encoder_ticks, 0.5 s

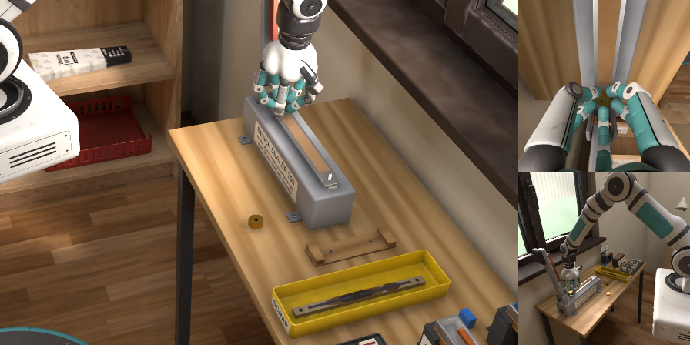R joints 8 40 98 12 41 -132, 620 -45 113, 4 14 -99, -42 90 11, 24, tips 0 -20 147, 19 -7 147, 12 16 147, -12 16 147, -20 -5 147. Torso joints 679. Base. Camera -294 -1063 1051, 50 59 -63, 80 -60 7
2142,2505,3168,2189,2514,546,24,0,-20,147,19,-7,147,12,16,147,-12,16,147,-20,-5,147,679,0,0,2048

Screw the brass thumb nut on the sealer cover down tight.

2141,2507,3167,2186,2513,1223,0,0,-10,141,6,-1,139,3,6,140,-4,4,139,-5,-3,139,679,0,0,2048
